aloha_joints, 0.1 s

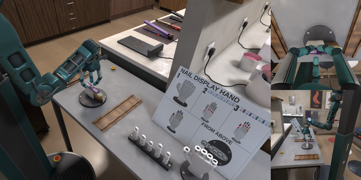R joints -61 3 110 32 -89 132, 192 326 96, -2 -3 -100, 44 -90 2, 27, tips 0 -14 152, 12 7 152, -32 19 153. Torso joints 782. Base. Camera 495 -368 701, -8 75 -66, 98 17 8
[-1.072, 0.049, 1.926, 0.555, -1.558, 2.306, 0.18, 0.000, -0.014, 0.152, 0.012, 0.007, 0.152, -0.032, 0.019, 0.153, 0.782, 0.000, 0.000, 0.000]

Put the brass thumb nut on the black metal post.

[-1.056, 0.000, 2.046, 0.580, -1.540, 2.287, 0.18, 0.000, -0.014, 0.152, 0.013, 0.007, 0.152, -0.033, 0.019, 0.152, 0.782, 0.000, 0.000, 0.000]
